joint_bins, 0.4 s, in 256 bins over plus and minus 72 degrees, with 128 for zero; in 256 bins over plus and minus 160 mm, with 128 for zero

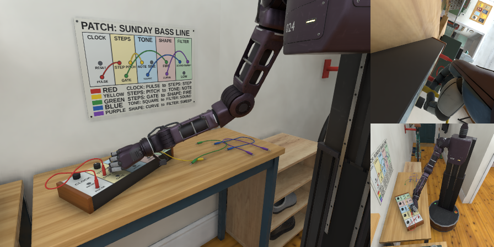R joints 10 18 -13 61 -55 16 -6, 565 -220 60, 87 -33 -36, 35 94 0, 0, tips 14 29 90, 16 45 92, 5 38 53, -8 36 47, -18 35 42. Torso joints 811. Base. Camera 365 401 378, -7 -96 -28, -100 8 -2

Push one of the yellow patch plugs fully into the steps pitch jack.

128 130 125 131 128 125 132 0 128 128 128 128 128 128 128 128 128 128 128 128 128 128 128 128 128 128 128
